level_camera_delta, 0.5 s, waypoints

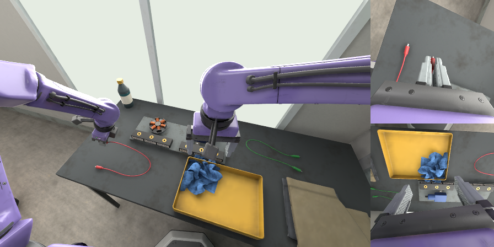R 66 369 224, 0 100 0, -100 0 7, 94. L -352 554 376, -40 91 4, 9 0 100, 11. Base. Camera 1372, 0 76 65, 100 0 0

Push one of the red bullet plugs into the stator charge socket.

R500500500 L567476537503470444489 B500500500
